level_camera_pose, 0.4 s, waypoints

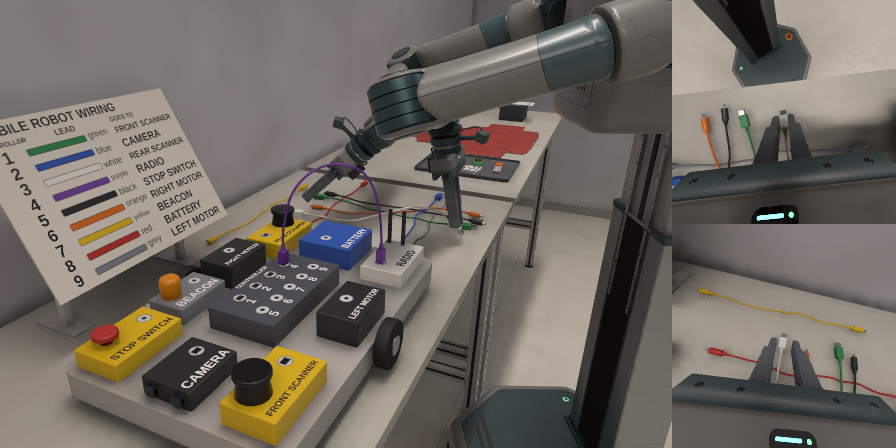R -66 477 1336, -67 70 24, 34 0 94, 28. L 281 488 1180, 18 98 -9, -42 0 -91, 16. Base. Camera 542, 0 39 92, 100 0 0
R484619584433570524534500594028 L570622545518598491458500409016 B500500500

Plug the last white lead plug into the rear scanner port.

R488623582417546531534500594028 L569620546490599504458499409000
